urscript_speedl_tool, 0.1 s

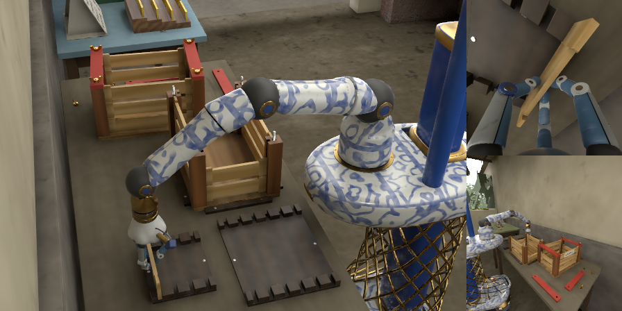R -207 1124 1084, 0 100 1, -96 0 -27, 14, tips 0 -15 148, 13 8 147, -13 8 147. Base. Camera 1953, 0 59 80, 100 0 0

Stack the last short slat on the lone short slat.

speedl(in_tool([0.000, 0.000, 0.000, 0.00, 0.00, 0.00]), a=5)
rq_move(251)
set_thumb([0.000, 0.060, -0.027])
set_index([-0.023, -0.014, -0.028])
set_middle([0.023, -0.012, -0.028])
set_base([0.000, 0.000, 0.00])
